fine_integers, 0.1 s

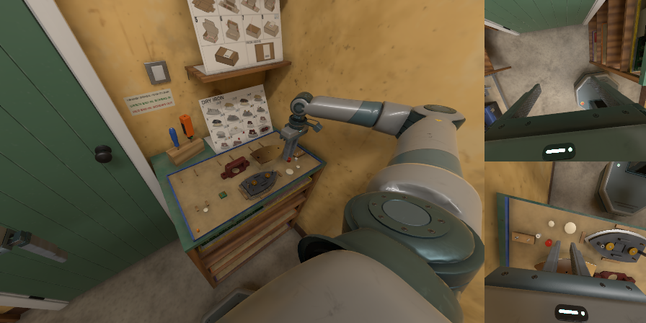R 471 -551 97, 0 0 -100, -6 100 0, 25. L 496 344 143, 0 0 -100, 0 -100 0, 128. Base. Head -34 44. Camera 122 -47 621, 59 -40 -70, -56 -83 0
47099,-55075,9661,932,-31378,-72,2467,49597,34410,14268,31411,7,-32,12800,0,0,0,-5971,7737

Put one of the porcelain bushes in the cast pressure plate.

47532,-60676,9540,-7237,-30619,-6,2467,49606,34408,14261,31410,7,-22,12800,-7,3,-1,-5963,7739
